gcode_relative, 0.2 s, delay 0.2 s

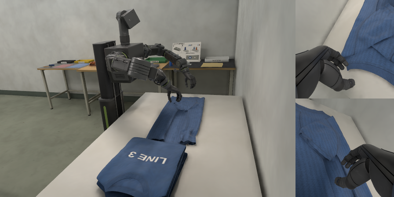R 384 -68 107, 0 0 -100, 81 59 0, 31, tips 13 18 105, 17 61 105, 3 62 105, -11 62 102, -23 63 92. L 426 296 85, -1 1 -100, -82 58 1, 32, tips 12 -17 104, 18 -62 105, 3 -61 105, -11 -62 102, -23 -63 92. Base. Camera 668 -1276 583, -34 88 -34, 94 33 -8

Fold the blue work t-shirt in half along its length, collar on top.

T1 G91 G1 X-11.7 Y40.4 Z-0.3 A0.2 B-0.1 C6.5 S31.4
T2 G91 G1 X14.1 Y-5.4 Z-0.1 A0.2 B0.2 C-6.4 S32.2
